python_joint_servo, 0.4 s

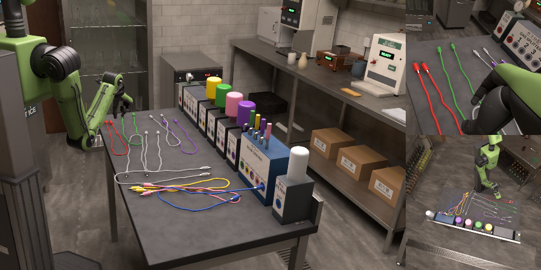R joints 10 -5 127 -106 12, 459 -115 129, -10 20 -97, 98 -14 -13, 17, tips 15 25 124, 15 69 125, 6 44 74, -10 40 66. Torso joints 778. Base. Camera -964 -1145 845, 83 35 -42, 40 -91 4
arm.servo_j([0.173, -0.080, 2.218, -1.852, 0.212])
arm.gripper.move(0.017)
arm.move_thumb(0.015, 0.025, 0.124)
arm.move_index(0.015, 0.069, 0.125)
arm.move_middle(0.006, 0.044, 0.074)
arm.move_ring(-0.010, 0.040, 0.066)
torso.move(0.778)
base.move(0.000, 0.000, 0.000)

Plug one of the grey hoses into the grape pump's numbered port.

arm.servo_j([0.122, 0.063, 2.275, -1.882, 0.494])
arm.move_index(0.015, 0.070, 0.125)
arm.move_ring(-0.010, 0.040, 0.067)
